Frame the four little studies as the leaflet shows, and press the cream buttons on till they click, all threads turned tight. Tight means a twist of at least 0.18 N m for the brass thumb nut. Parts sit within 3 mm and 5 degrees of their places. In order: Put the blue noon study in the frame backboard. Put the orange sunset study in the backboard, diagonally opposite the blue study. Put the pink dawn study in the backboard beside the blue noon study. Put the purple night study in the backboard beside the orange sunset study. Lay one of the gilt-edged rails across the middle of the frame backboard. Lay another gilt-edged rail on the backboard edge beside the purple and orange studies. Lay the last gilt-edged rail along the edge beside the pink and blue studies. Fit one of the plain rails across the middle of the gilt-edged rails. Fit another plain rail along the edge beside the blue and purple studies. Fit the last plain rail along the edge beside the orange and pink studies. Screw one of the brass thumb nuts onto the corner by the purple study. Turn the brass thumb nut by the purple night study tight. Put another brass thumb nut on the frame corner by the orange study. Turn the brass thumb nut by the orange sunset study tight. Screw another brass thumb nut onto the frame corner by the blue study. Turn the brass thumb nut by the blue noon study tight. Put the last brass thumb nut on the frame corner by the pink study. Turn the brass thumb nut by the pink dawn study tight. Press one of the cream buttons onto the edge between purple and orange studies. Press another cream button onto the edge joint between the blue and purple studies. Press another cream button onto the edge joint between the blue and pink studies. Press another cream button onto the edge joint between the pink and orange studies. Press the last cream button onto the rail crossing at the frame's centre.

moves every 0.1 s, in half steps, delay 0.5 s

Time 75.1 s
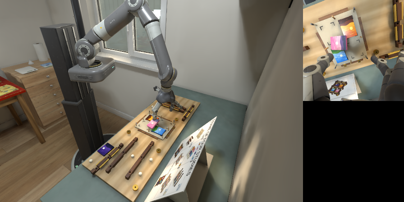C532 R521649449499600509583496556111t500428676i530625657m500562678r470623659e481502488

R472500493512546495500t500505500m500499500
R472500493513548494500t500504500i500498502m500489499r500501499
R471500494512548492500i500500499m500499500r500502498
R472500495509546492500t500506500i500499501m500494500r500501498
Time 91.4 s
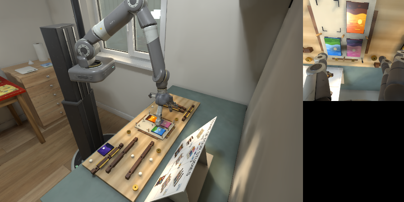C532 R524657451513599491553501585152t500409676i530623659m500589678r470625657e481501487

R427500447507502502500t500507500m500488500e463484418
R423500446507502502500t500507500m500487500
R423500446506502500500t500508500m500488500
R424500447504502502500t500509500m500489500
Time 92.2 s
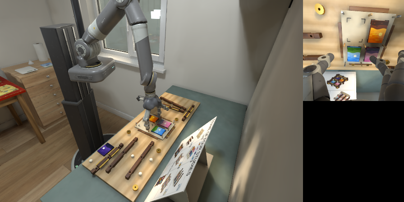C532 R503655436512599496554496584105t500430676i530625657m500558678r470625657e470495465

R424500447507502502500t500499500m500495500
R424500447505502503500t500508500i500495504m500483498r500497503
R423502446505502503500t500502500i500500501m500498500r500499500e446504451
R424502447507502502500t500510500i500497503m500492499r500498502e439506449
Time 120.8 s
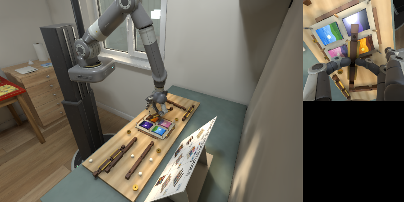C532 R512659458500600500438500578011t500481658i530599675m500514660r470599675e474499467

R500500500
R500500500500500500500
hold
R500500500
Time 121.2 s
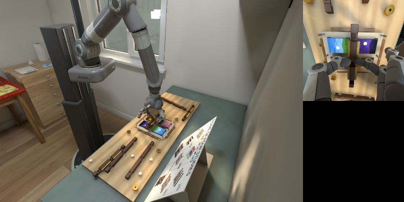C532 R505660446500600500417500556011t500481658i530599675m500514660r470599675e468500453

hold
Ri500502499r500502499
Ri500506497r500506497
hold
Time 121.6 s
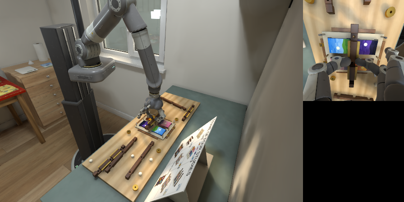C532 R505661446500600500416500555011t500481658i530599675m500514660r470599675e468500452

Ri500506497r500506497
Ri500505497r500505497
Rr500502499
Rr500502499
Ri500502499r500502499
hold
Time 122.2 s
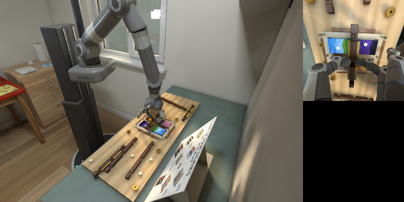C532 R505661446500600500416500555011t500481658i530605672m500514660r470606672e468500452

R500500500500498500500
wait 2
Rr500502499
hold
Rr500502499
hold
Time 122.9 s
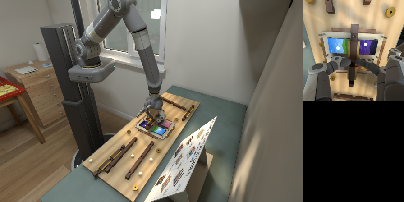C532 R505661446500600500416500554011t500481658i530608670m500514660r470609669e468500452

hold
Rr500502499
hold
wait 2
R502502499500500497500
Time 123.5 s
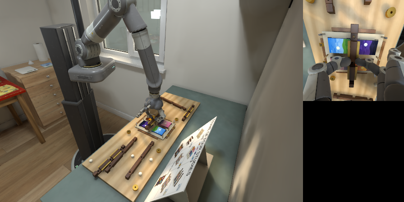C532 R505661446500600500416500554011t500481658i530608670m500514660r470612668e468500452

R503506500
R501512502
R503516500
R502514499
R500508500
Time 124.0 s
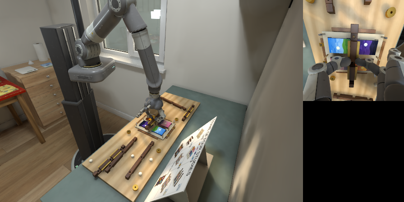C532 R505661446500600500416500554011t500481658i530608670m500514660r470611668e468500452

hold
R500500500
hold
hold
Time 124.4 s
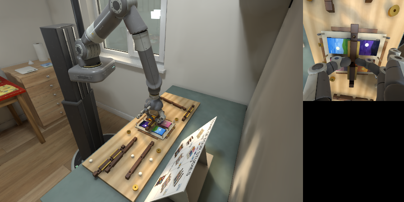C532 R506663446501600500416501554011t500481658i530608670m500514660r470611668e469502452

hold
R500502500
R500506500
R500514500
R500518500
R498520501
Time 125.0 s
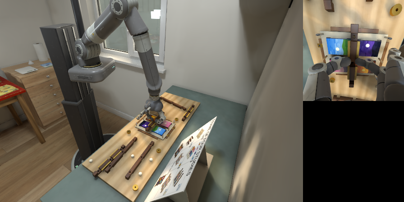C532 R506664446501600500416501554011t500481658i530608670m500514660r470611668e470503452

R498520501
R500516500
R500508500
R500504500
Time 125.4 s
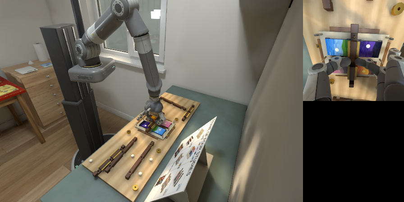C532 R506667446501600500416501554011t500481658i530608670m500514660r470611668e471504451

R500500500
hold
hold
Rt500503499i500501499m500496498r500501499
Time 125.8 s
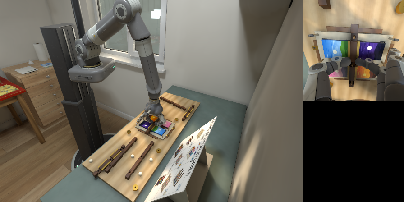C532 R506670446501600500416501554011t500481658i530608670m500514660r470611668e473507451

R500500500t500500499i500501500m500499500r500501500
Rt500498500i500501500m500502500r500501500
Rt500497500m500503500
Rt500498500i500503498m500504500r500502499
Ri500508494r500507495
Rt500501500i500511492r500510492
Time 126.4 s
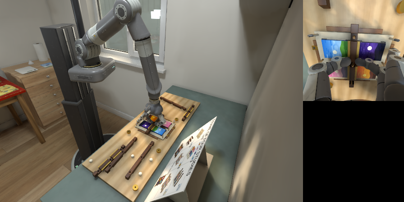C532 R506671446501600500416501554011t500481658i530607671m500515660r470610669e474508451

Ri500508494
Rr500507494
Ri500505496r500505496
Ri500505496
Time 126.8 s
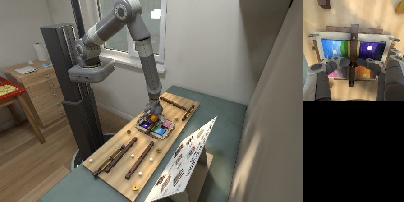C532 R506671446501600500416501554016t500479658i530609670m500518660r470611668e474508451

R500494500t500495500i500505496m500505500r500502498
R500484500i500505495
R500466500t500496500
R501448502r500503497
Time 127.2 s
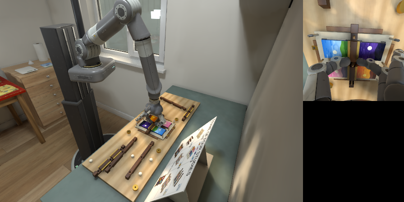C532 R506671446501600500416501554016t500479658i530617664m500518660r470622660e474508451

R511448506
R529468515
R555486529
R584496546
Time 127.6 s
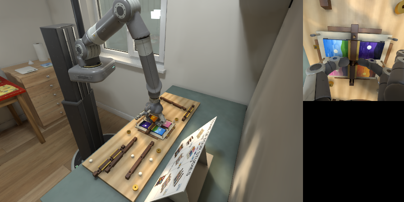C532 R506668446501600500416501554023t500476658i530622659m500522660r470622659e473507451

R604500558
R615500564
R620502567500500500500
R623502567
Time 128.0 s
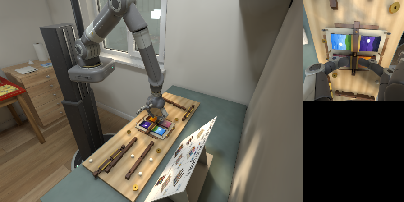C532 R510659448502600500416501554025t500475658i530624657m500523660r470622659e468500453

R622506566500500500500
R618510564
R603512556
R581514543
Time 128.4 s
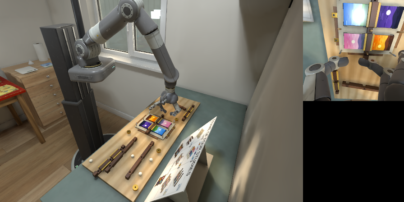C532 R533659461501600500416501554025t500475658i530624657m500523660r470622659e477506460

R554514527499500498500
R529514515
R512510505
hold
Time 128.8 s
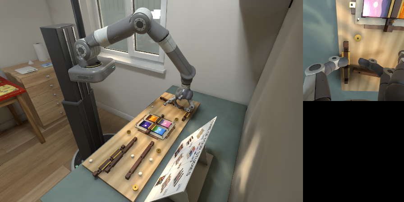C532 R559661476500600500416499554025t500475658i530624657m500523660r470622659e488520469

hold
hold
hold
hold
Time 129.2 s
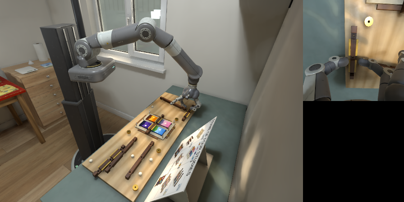C532 R570664482499600500416500554025t500475658i530624657m500523660r470622659e494531475

R497508500
R497516500
R497530500
R500540500
R500534500
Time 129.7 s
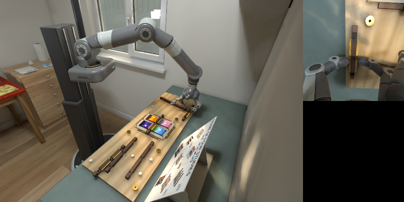C532 R570664482500600500416500554025t500475658i530624657m500523660r470622659e494531475

R502520499502498499500
R500508500
R498502501500500500500
hold
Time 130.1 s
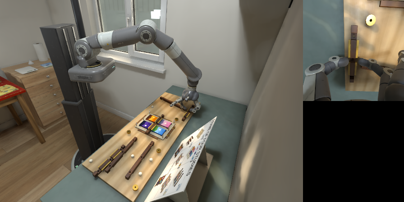C532 R569669482500600500416500554025t500475658i530624657m500523660r470622659e495534475

R500500500
Rt500505500m500496500r500502498
Rt500506500m500495500
Rm500495500
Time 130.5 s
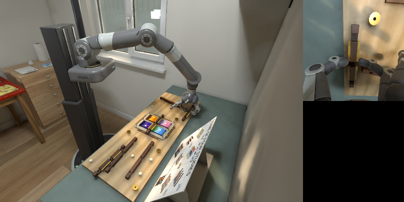C532 R570673482500600500416500554025t500475658i530624657m500523660r470622659e496538474

Rm500495500r500503497
Rt500502500m500495500
Rt500503500m500495500
Rt500503500m500495500
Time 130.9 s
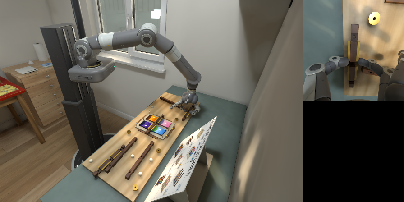C532 R570673482500600500416500554022t500477658i530624657m500522660r470622660e496538475

Rt500499500m500499500
R500500500t500501499i500498502m500496498r500503497
Rt500503497i500495505m500494496r500499501
Rt500504497i500493506m500492495r500495504
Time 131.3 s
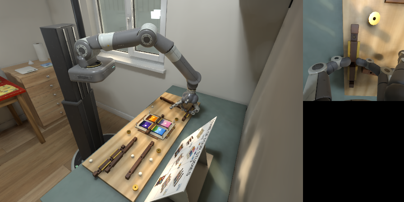C532 R570673482500600500416500554012t500481658i530624657m500515660r470621660e496538475

Ri500492506m500493496r500493506
Rt500506497i500492506m500492496r500492506
Ri500492506r500493505
Ri500492505
Ri500492505r500499501
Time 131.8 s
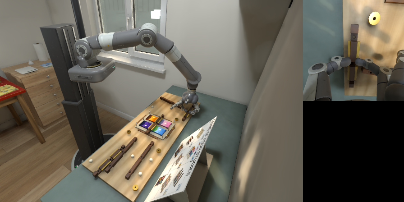C532 R570673482500600500416500554011t500481658i530622659m500514660r470619662e496538475

R500494500i500492505
R500486500i500492505
R500468500i500492504e495474507
R499450498
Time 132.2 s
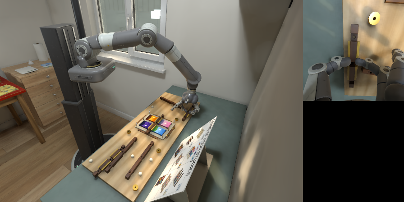C532 R570673482500600500416500554010t500481658i530612667m500514660r470608670e496538475

R499440498i500496502
R492444497i500496502
R473460494
R450478488
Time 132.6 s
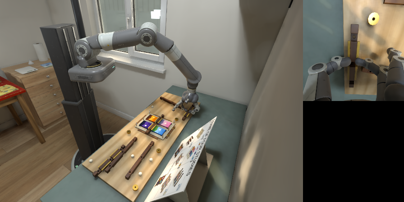C532 R570671482500600500416500554010t500481658i530602673m500514660r470608670e496537475

R421490479
R394496471
R376500468
R369500466
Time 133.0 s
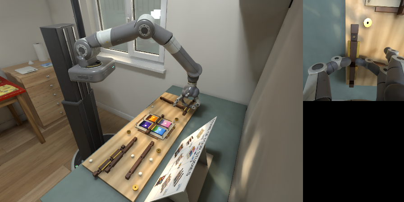C532 R568659481501600500416500554010t500481658i530596676m500514660r470608670e493527475

R366500466
R363500466
R366500466
R367500468
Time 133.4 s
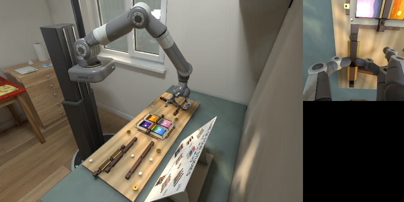C532 R549657476501600500416501554010t500481658i530595677m500514660r470608670e486514471

R370502468
R379502471
R402504477
R430508481
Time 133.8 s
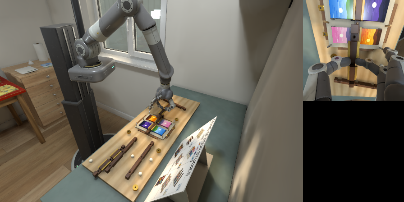C532 R519657468501600500416501554010t500481658i530595677m500514660r470608670e476501466

R460512490
R482512495
R495510497
R500506500
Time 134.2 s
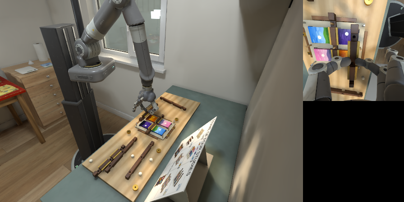C532 R492657461501600500416501554010t500481658i530595677m500514660r470608670e467493462

R501504502
hold
hold
hold
